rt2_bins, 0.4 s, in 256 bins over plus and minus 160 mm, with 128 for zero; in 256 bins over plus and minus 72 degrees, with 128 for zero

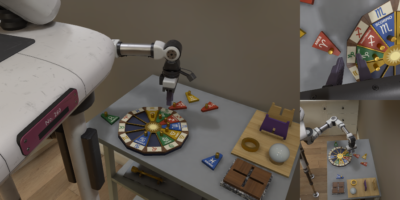R 660 -216 951, 0 0 -100, -99 -10 0, 27. Base. Camera -270 -455 1609, 78 27 -57, 34 -94 1

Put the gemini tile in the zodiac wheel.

0 204 106 122 128 128 164 191 128 128 128
